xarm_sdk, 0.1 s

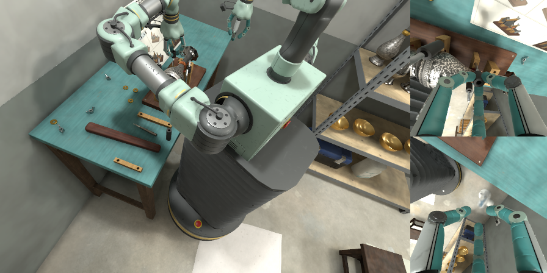R 383 -339 1030, 0 0 -100, 42 -91 0, 33, tips 0 -25 146, 22 12 146, -22 12 146. L 501 -66 967, 0 -14 -99, 95 -30 4, 14, tips 0 15 146, 13 -7 146, -14 -8 146. Base. Camera -83 478 1522, 27 -50 -83, -71 -68 18
right.set_servo_cartesian([382.8, -339.2, 1030.2, -180.0, 0.1, 25.0])
right.set_gripper_position(200)
right.move_thumb(0.0, -24.6, 146.3)
right.move_index(21.6, 12.2, 146.5)
right.move_middle(-21.6, 12.3, 146.4)
left.set_servo_cartesian([501.3, -66.4, 967.0, 177.4, 7.5, 72.2])
left.set_gripper_position(86)
left.move_thumb(0.0, 14.7, 146.0)
left.move_index(12.7, -7.4, 145.9)
left.move_middle(-14.2, -7.6, 146.4)
base.move(0.0, 0.0, 0.0)

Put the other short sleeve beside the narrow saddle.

right.set_servo_cartesian([382.7, -339.3, 1030.2, -180.0, 0.1, 25.0])
right.set_gripper_position(202)
right.move_thumb(0.0, -25.4, 146.6)
right.move_index(22.1, 12.0, 146.6)
right.move_middle(-21.6, 12.2, 146.5)
left.set_servo_cartesian([501.4, -65.6, 967.6, 177.4, 7.4, 72.2])
left.set_gripper_position(0)
left.move_thumb(0.0, 1.7, 139.7)
left.move_index(-3.0, -0.2, 136.9)
left.move_middle(3.2, 3.0, 135.4)
base.move(-0.1, 0.1, 0.0)
